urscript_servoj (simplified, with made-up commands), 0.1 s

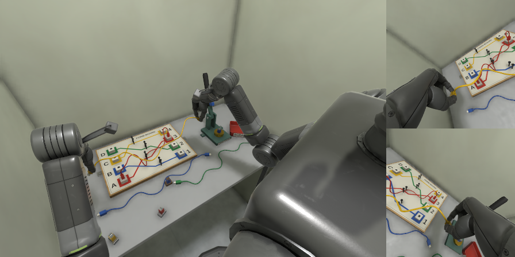R joints 30 13 -9 117 10 -108 20, 480 -213 232, 0 3 -100, 99 -11 -1, 1, tips 15 35 124, 16 58 126, 7 45 63, -10 43 56, -22 41 51. L joints 35 17 -10 108 22 -101 11, 515 216 232, -1 -3 -100, -99 11 1, 1, tips 15 -36 124, 16 -59 125, 7 -45 63, -11 -43 56, -22 -42 51. Torso joints 347. Base. Camera 45 233 674, 56 -53 -63, -68 -73 1
right: servoj([0.5262, 0.2268, -0.1616, 2.0429, 0.1700, -1.8852, 0.3481])
right: rq_move(252)
right: set_thumb([0.015, 0.035, 0.124])
right: set_index([0.016, 0.058, 0.126])
right: set_middle([0.007, 0.045, 0.063])
right: set_ring([-0.010, 0.043, 0.056])
right: set_little([-0.022, 0.041, 0.051])
left: servoj([0.6027, 0.3027, -0.1691, 1.8847, 0.3847, -1.7552, 0.1994])
left: rq_move(252)
left: set_thumb([0.015, -0.036, 0.124])
left: set_index([0.016, -0.059, 0.125])
left: set_middle([0.007, -0.045, 0.063])
left: set_ring([-0.011, -0.043, 0.056])
left: set_little([-0.022, -0.042, 0.051])
set_torso([0.347])
set_base([0.000, 0.000, 0.0000])

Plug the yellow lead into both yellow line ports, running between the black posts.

right: servoj([0.6263, 0.2178, -0.2631, 1.8711, 0.1687, -1.7923, 0.4175])
right: rq_move(255)
right: set_thumb([0.016, 0.049, 0.120])
right: set_index([0.018, 0.046, 0.122])
right: set_little([-0.022, 0.042, 0.051])
left: servoj([0.6874, 0.3073, -0.1647, 1.6950, 0.3973, -1.6572, 0.1348])
left: rq_move(254)
left: set_thumb([0.016, -0.048, 0.120])
left: set_index([0.018, -0.048, 0.121])
left: set_ring([-0.011, -0.043, 0.055])
